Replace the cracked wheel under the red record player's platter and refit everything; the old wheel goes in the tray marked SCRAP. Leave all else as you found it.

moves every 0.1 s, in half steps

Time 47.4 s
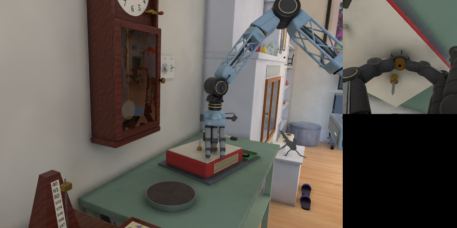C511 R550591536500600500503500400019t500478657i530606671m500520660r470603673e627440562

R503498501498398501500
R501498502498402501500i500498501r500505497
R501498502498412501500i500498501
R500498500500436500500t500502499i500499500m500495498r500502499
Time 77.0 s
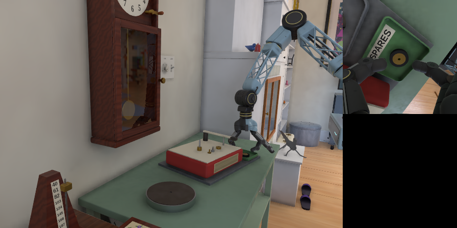C511 R599609573508600499598492481049t500463659i530624657m500535661r470625657e657449602

R500528500497498490500t500509499m500492499
R500514500499500494500t500511499m500490499
Rt500504499i500499501m500496498r500499501
Rt500503499i500495504m500495498r500496503
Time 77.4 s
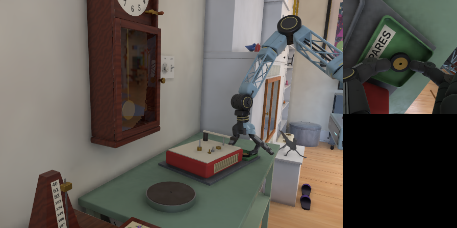C511 R599613573513599497598487483036t500470658i530624657m500529660r470625657e654453605

Ri500493506m500494498r500494505
Ri500493506m500494498r500494505
Ri500492506m500493498r500492506
Rt500503498r500492506
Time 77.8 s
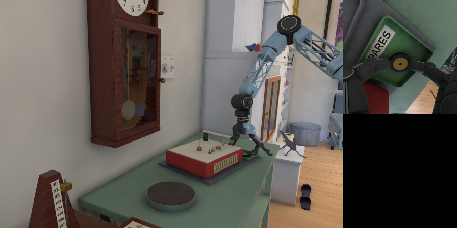C511 R599613573513599497598487483036t500470658i530617664m500529660r470617663e654453605

Rt500504498i500494504m500492497r500492506
Rt500505498i500493505m500491497r500492505
R500498500i500492505m500490496r500493505
R500492500t500506498i500492505m500489496r500493504
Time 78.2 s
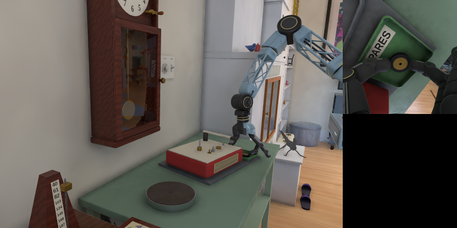C511 R599613573513599497598487483036t500470658i530608670m500529660r470608670e654453605

R501484502i500494503r500493504
R501476502i500494503r500495502
R500468500i500494503r500495502
R499456498i500494503r500495502
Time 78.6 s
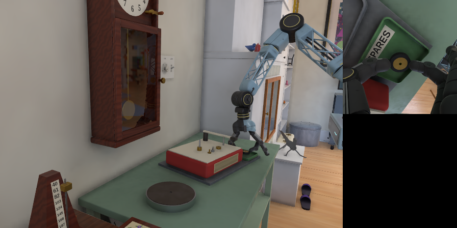C511 R599608574513599497598487482036t500470658i530600674m500529660r470600674e657450604

R498430501500504500500i500495502r500495503
R500404500502510499500
R500392500502516499500
R494396496502520499500
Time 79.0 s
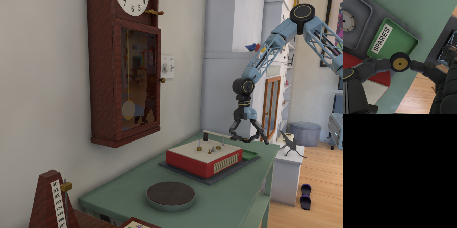C511 R599591573512599498596488476036t500470658i530595676m500529660r470596676e667439597

R477412485502522499500
R458430470502520499500
R435458452504522498500
R424482442504522498500
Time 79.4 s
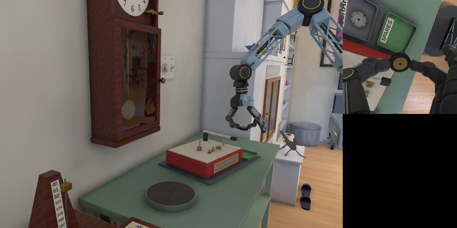C511 R591576568512599498592488462036t500470658i530595676m500529660r470595677e668431589

R416498435503522501500
R415500433503522505500
R415500433505524509500
R415500433504524512500
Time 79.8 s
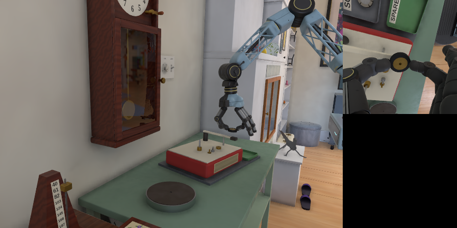C511 R574575554509600499584491447036t500470658i530595676m500529660r470595677e653434583

R415500434504522512500
R415500435503520510500
R424500442503512510500
R438500453502506508500
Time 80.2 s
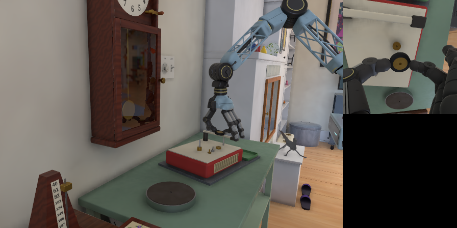C511 R556575541503600500576498436036t500470658i530595676m500529660r470595677e640437575

R460500469
R475500481
R488500490
hold
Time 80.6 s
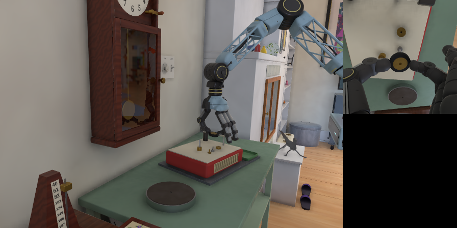C511 R550575536501600500576500435036t500470658i530595676m500529660r470595677e635439572

R500498500499500503500
hold
hold
R500514500498500496500
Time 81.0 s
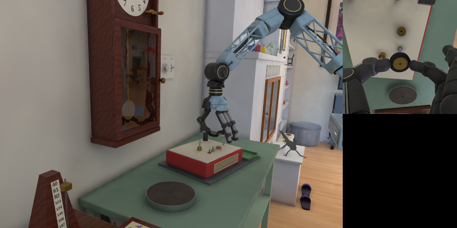C511 R550575536500600500576500435036t500470658i530595676m500529660r470595677e636438572

R500530500494500492500
R501546502490500489500
R501550502488500490500
R501542502490500489500
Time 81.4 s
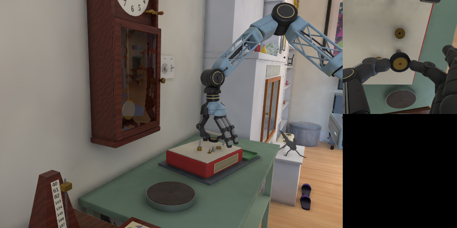C511 R550583536506600494576492435036t500470658i530595676m500529660r470595677e631446578

R500532500491500491500
R500518500
hold
hold
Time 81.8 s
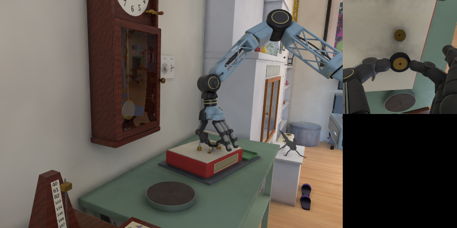C511 R550588536510599490575486435036t500470658i530595676m500529660r470595677e628451581

hold
hold
R498500501
R498502501
R498506501
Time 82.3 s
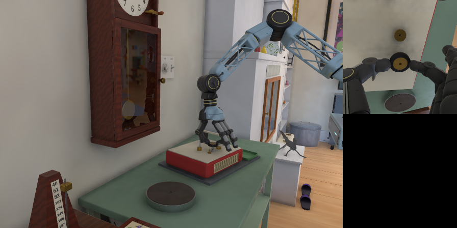C511 R550588536510599490575486435036t500470658i530595676m500529660r470595677e628452581

R500510500
R500510500
R500510500
R500496500
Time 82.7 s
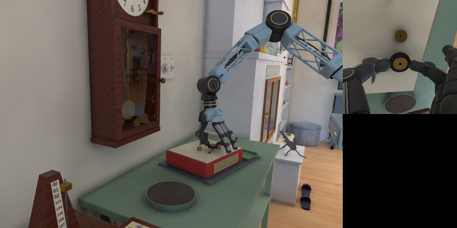C511 R550590536510599490575486435036t500470658i530595676m500529660r470595677e627453581

hold
hold
hold
hold
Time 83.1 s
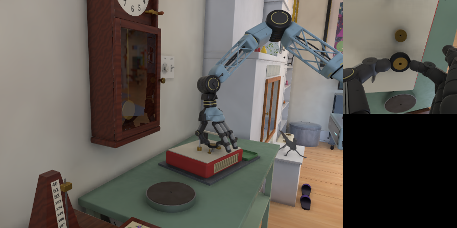C511 R550589536510599490575486435036t500470658i530595676m500529660r470595677e627452581

hold
hold
R501500502
hold
R499500503
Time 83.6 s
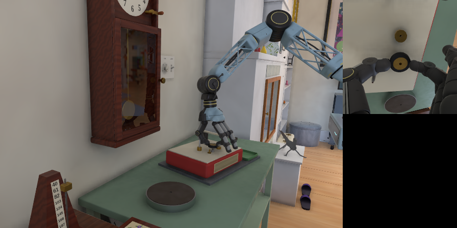C511 R550589536510599490575486435036t500470658i530595676m500529660r470595677e627452581

hold
R497500499
hold
R499500498
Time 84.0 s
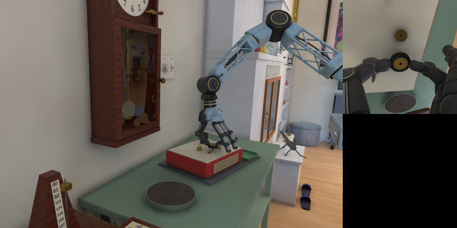C511 R550589536510599490575486435036t500470658i530595676m500529661r470595677e627452581

R499500498
R501500497
R502500499
R503500501
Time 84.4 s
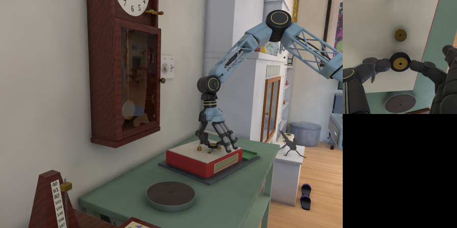C511 R550589536510599490575486435036t500470658i530595676m500529661r470595677e627452581

R504500503
R502500504
R499500503
R498500501
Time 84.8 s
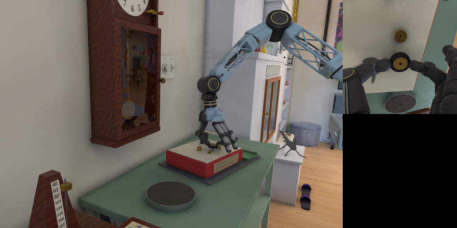C511 R550589536510599490575486435036t500470658i530595676m500529661r470595677e627452581

R499500498
hold
hold
hold
R500502500
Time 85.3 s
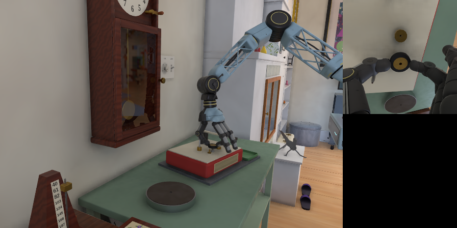C511 R550589536510599490575486435036t500470658i530595676m500529661r470595677e627452581

R500506500
R500510500
R500510500
R500510500
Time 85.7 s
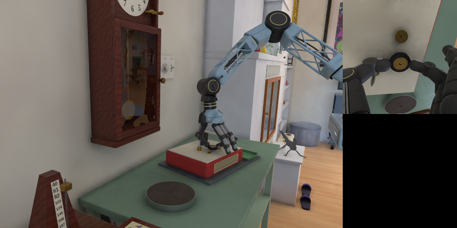C511 R550591536510599490575486435036t500470658i530595676m500529661r470595677e626453581

R501510502
R501508502
R500506500
R500504500
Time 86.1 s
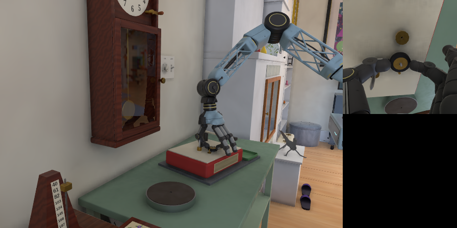C511 R550593536510599490575486435036t500470658i530595676m500529661r470595677e626454581

R500504500
R500500500
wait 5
Rt500503499m500493497
R500500500500498500500t500501500m500498500
Rt500499500m500501500
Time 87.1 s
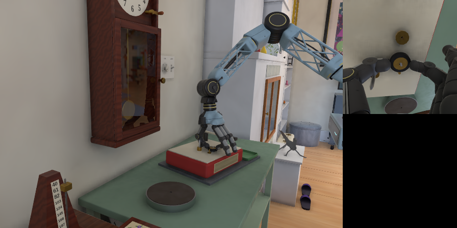C511 R550593536510599490575486436036t500470658i530595676m500529661r470595677e626454581

hold
Rt500498500m500501500
R502498499t500498500m500502500
R502486499503500501500t500496500m500505500
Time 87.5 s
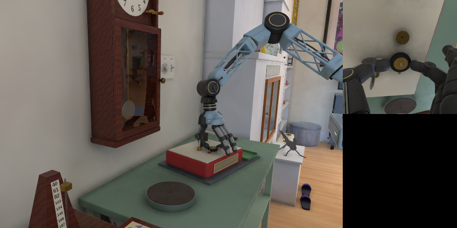C511 R550593536510599490576486436039t500468658i530595676m500530661r470595677e626454581

R503474501504500503500t500494501i500512494m500506501r500512493
R508468507505500506500i500520489m500504501r500520488
R516474519509500509500t500504500i500527482m500497499r500527481
R528484528509500509500t500503499
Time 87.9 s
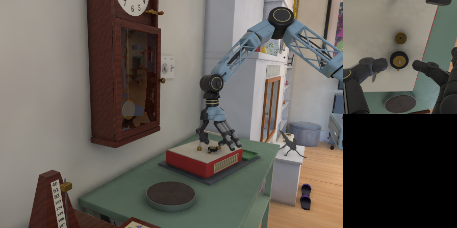C511 R551588538506600495576492436047t500464659i530614666m500535661r470613666e630448579

R536492536509500509500
R534498536506500508500t500503500m500496500
R528500528505500506500t500501500m500499500
R515502517t500504499i500498502m500496498r500499501
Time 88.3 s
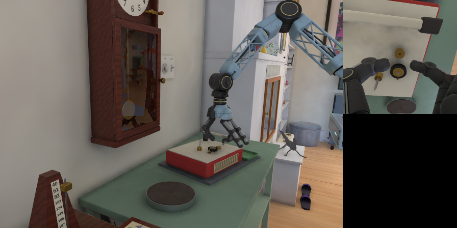C511 R558587545500600500576499435038t500468658i530624657m500530660r470624657e637441578

Rt500503500i500501500m500497500r500501500
Rt500501499m500498499r500500501
Rt500503499i500496503m500495499r500496504
R501502497t500501500i500500499m500499500r500499500
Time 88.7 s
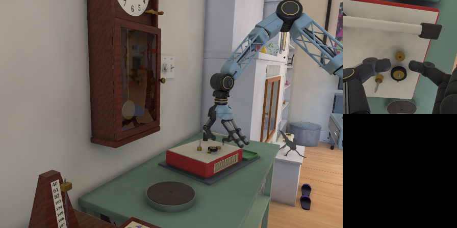C511 R558587546500600500576500435033t500471657i530622659m500527659r470624658e638441578

R501518497t500501500i500502498m500497500r500499500
R503538496m500501501r500503497
R501546497i500503497m500501501
R501540497t500501500i500505496m500499501
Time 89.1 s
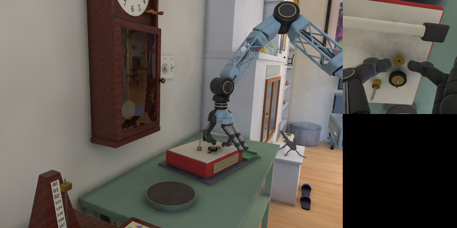C511 R559593545500600500576500435031t500472657i530620661m500525660r470625657e634444578

R500522500t500504500m500496500
R500508500t500505500m500495500
Rm500495500
Rt500504500m500495500
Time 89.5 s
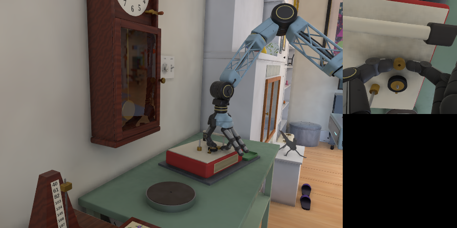C511 R559596545500600500576500435023t500475658i530623659m500521660r470625656e632445578

Rm500496500
Rt500499500m500498499r500499501
Rt500501498i500499500m500495497r500495504
Rt500503497i500495504m500492495r500493506
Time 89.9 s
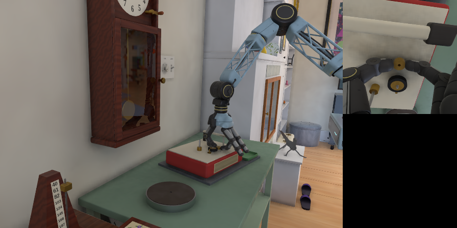C511 R559596545500600500576500435020t500476658i530622659m500519660r470624657e632445578

Rt500505497i500492507m500492496r500492506
Rt500506498i500493505m500492497r500492506
R500496500i500495504r500492506
R500482500i500495503m500492497r500492505
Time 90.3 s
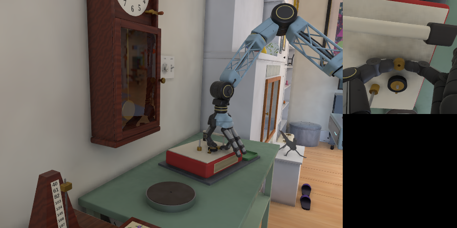C511 R559596545500600500576500435018t500477657i530612667m500518659r470614665e632445578

R500466500i500494504m500491497r500492505
R495458496r500492505
R489462488i500494503m500491496r500492504
R475476472i500496502r500492504
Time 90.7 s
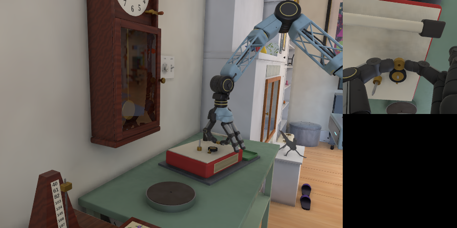C511 R558589544500600500576500435018t500477657i530605672m500518660r470604671e636442577

R464490460i500496502r500493504
R464500460i500495502
R472502467r500496503
R484500481499502503500i500496502r500496502
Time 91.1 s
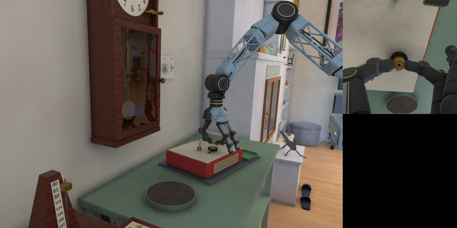C511 R551588537501600500576500435018t500477657i530599674m500518660r470598675e630444574

Ri500496502
hold
hold
hold
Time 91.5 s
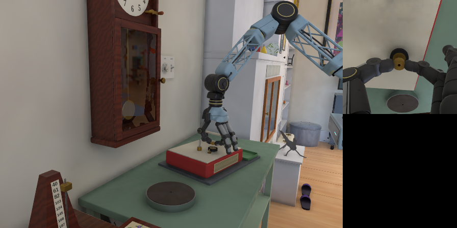C511 R550588536499600500576500435018t500477657i530595676m500518660r470595676e630444573

R500502500
R500504500
R500506500
R500508500
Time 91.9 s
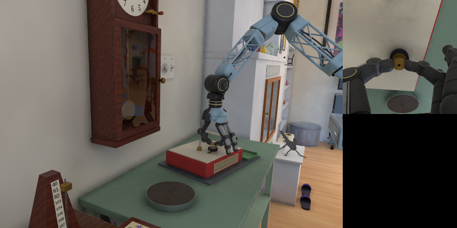C511 R550588536499600500576500435018t500477657i530595676m500518660r470595676e630444573

R500508500
R500510500
hold
R501506502
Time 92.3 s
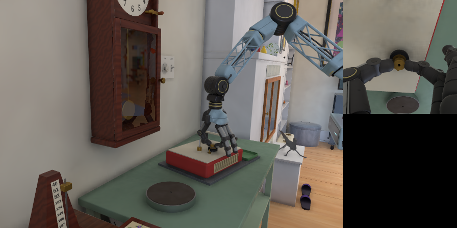C511 R550590536499600500576500435018t500477657i530595676m500518660r470595676e629445573

R501504502
R500506500
R500504500
R500506500
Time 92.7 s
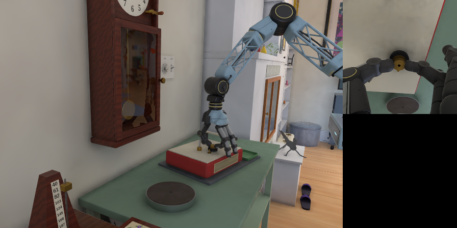C511 R550591536499600500576500435018t500477657i530595676m500518659r470595676e628446573

R500506500
R500500500
hold
hold
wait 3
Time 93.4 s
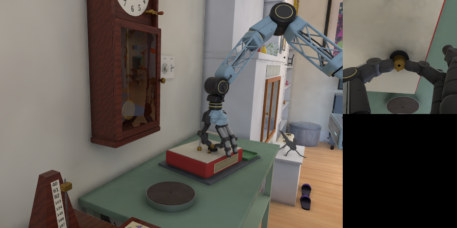C511 R550591536499600500576500435018t500477657i530595676m500518659r470595676e628446573

R501500502499530498500
R501500502499564498500
R500500500502588499500
R501500502502598499500
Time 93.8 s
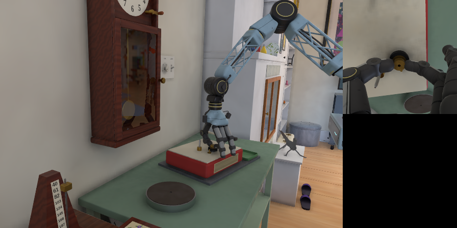C511 R550591536500600500547500412018t500477657i530595676m500518659r470595676e628443568

R503502501502602499500
R503502501500602500500
R503502501502602499500
R503500501502604499500
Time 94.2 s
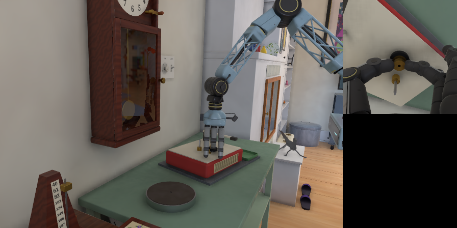C511 R550591536500600500476500403018t500477657i530595676m500519659r470595676e626438557

R503502501502606499500
R504502503500608500500
R504502503500602500500
R504502500502592499500
